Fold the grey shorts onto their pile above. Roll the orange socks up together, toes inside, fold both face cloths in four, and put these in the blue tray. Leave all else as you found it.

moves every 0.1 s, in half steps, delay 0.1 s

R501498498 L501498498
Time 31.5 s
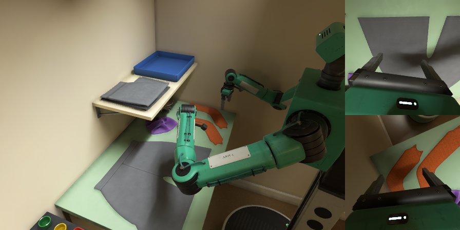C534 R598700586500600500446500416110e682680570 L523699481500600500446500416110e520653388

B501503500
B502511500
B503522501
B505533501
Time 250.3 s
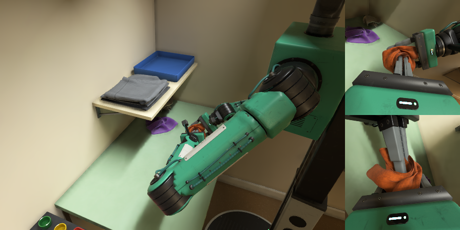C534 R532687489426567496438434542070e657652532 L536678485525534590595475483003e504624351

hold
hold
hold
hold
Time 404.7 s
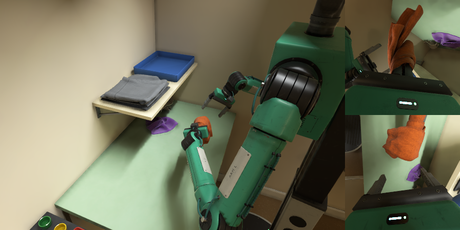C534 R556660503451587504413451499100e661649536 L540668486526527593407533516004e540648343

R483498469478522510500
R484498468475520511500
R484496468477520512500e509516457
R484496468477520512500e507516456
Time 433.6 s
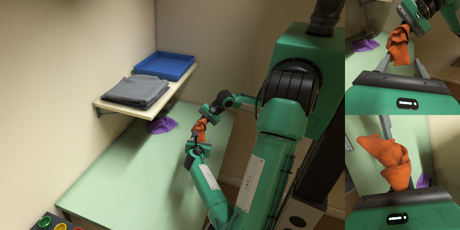C534 R536676489439579494425445537014e657659512 L541675466526527593596500473068e551644327

L503500499500500500496
L503500499
L503498499500500500496
hold
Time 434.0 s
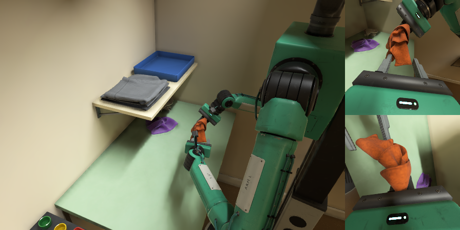C534 R536676489439579494425445537014e657659512 L541675466526527593596500473060e551644327

L503498499499500502496
hold
L502498501500500500496
hold
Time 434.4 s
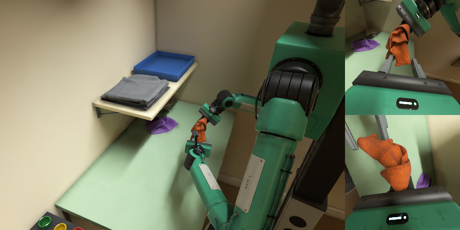C534 R536676489439579494425445537014e657659512 L541675466526528593596500473052e551644327

L503500499500500500496
L503500499
L503498499500500500496
hold
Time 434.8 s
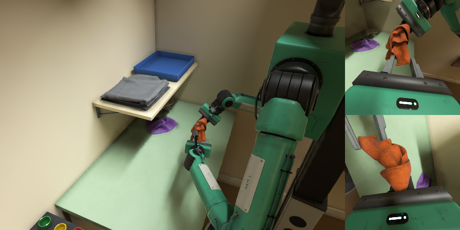C534 R536676489439579494425445537014e657659512 L541675466526528593596500473044e551644327

L502498501500500500496
hold
L503500499500500500496
hold
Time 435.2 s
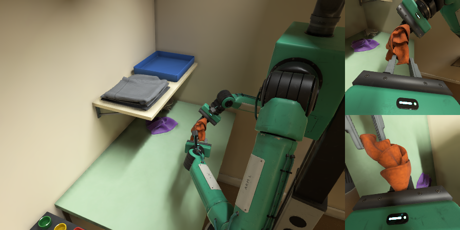C534 R536676489439579494425445537014e657659512 L541675466526527593596500473036e551644327

L503498499500500500496
hold
L502498501500500500496
hold
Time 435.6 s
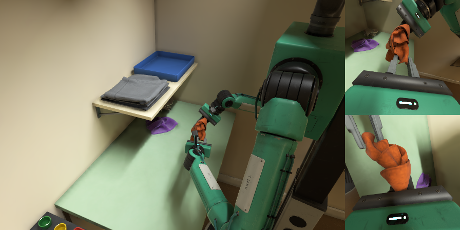C534 R536676489439579494425445537014e657659512 L541675466526527593596499473028e551644327

L503498499500500500496
hold
L503500499499500502496
hold
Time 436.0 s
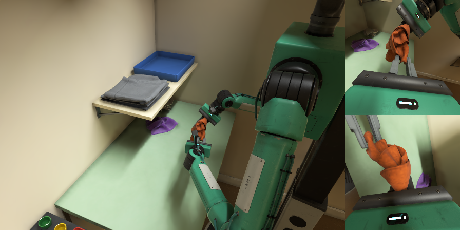C534 R536676489439579494425445537014e657659512 L541675466526527593596499473020e551644327

L502498501502500501496
hold
L503498499500500500497
hold
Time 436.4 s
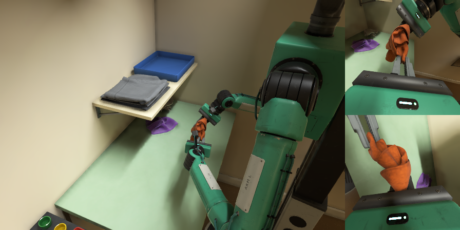C534 R536676489439579494425445537014e657659512 L541675466526527593596500473012e551644327

L503498499500500500497
hold
hold
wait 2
L502500501500500500506
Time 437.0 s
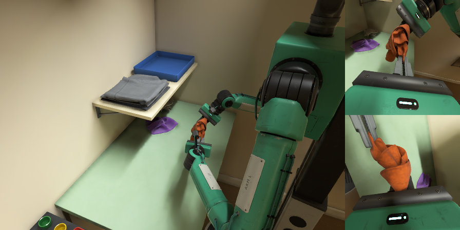C534 R536676489439579494425445537014e657659512 L541675466526527593596500473005e551644327

hold
hold
L501498498
hold
L503498499
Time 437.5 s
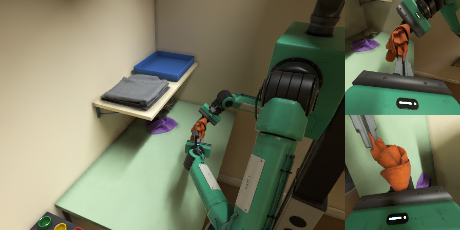C534 R536676489439579494425445537014e657659512 L541675466526527593596500473005e551644327

hold
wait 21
L500496500499498495500
L499492502496496486500
L498486503493494480500
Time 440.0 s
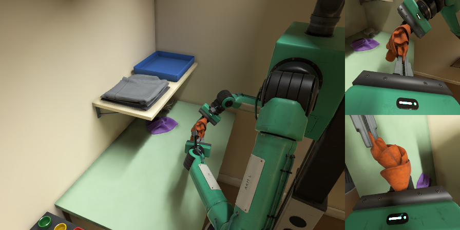C534 R536676489439579494425445537014e657659512 L540675466526527593597497474005e551644327

L497484505492492474500
L497484505492492470500
L497486505492492470500
L498488508492492470500
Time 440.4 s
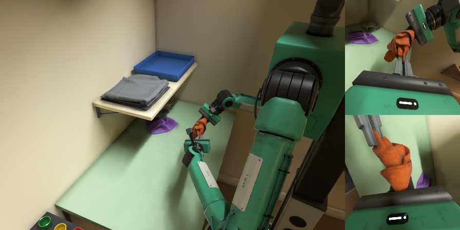C534 R536676489439579494425445537014e657659512 L539672467526528593595476480005e548643327

L498490508492492470500
L498492508492490470500
L498492508491490472500
L501492510493492473500
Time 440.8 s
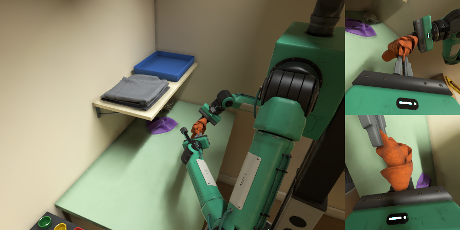C534 R536676489439579494425445537014e657659512 L538670469526527593588455489005e546643328

L501494510492492470500
L502496513492490470500
L502496513491490472500
L502496513491492472500
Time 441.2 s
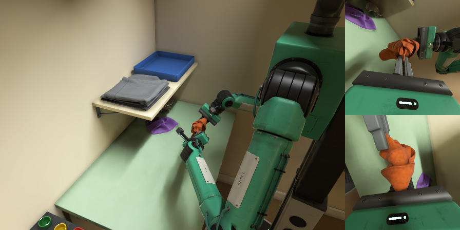C534 R536676489439579494425445537014e657659512 L538669471526527593577436497005e544643330

L502496513492492470500
L502498513492492470500
L502498513492490470500e505510515
L502496513491490472500e505510515
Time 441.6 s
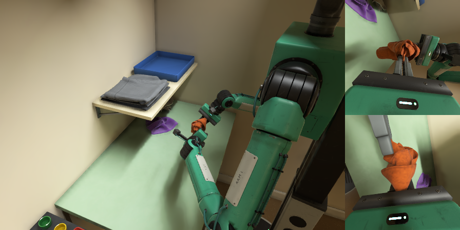C534 R536676489439579494425445537014e657659512 L538669474526527593561421506005e544645332

L504498514491492472500
L504498514491492472500
L504500514492490470500
L503500511492490470500
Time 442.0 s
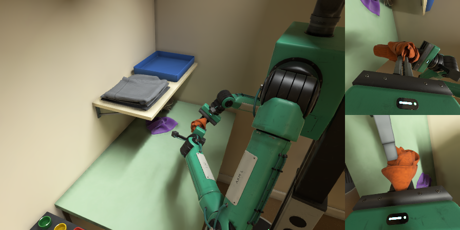C534 R536676489439579494425445537014e657659512 L538669477526528592542410515005e544646335

L503500511492492470500
L505500512491492472500
L505500515491492472500
L505502515492490470500
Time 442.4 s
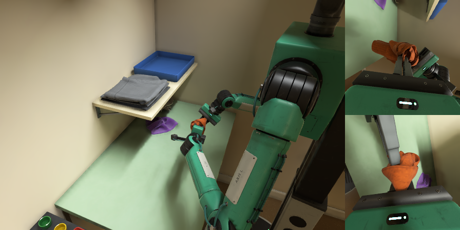C534 R536676489439579494425445537014e657659512 L539669479526528592520405523005e545648338

L505502512493490473500
L506502510494494478500
L505500507496496484500
hold
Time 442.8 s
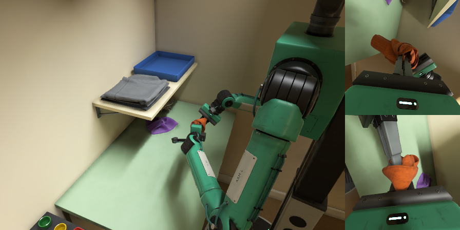C534 R536676489439579494425445537014e657659512 L539669482526527593501404528005e546650340

hold
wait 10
L503500502500500500510
L503500502500500500508
hold
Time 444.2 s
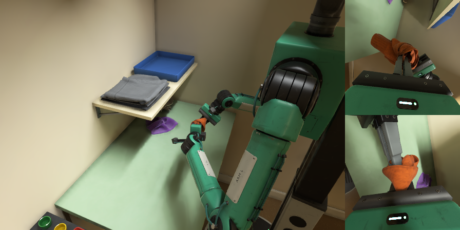C534 R536676489439579494425445537014e657659512 L539669482526527593498404529013e547650341

hold
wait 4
L501498498501502503500
L501498494500502507500
L500496488503502511500
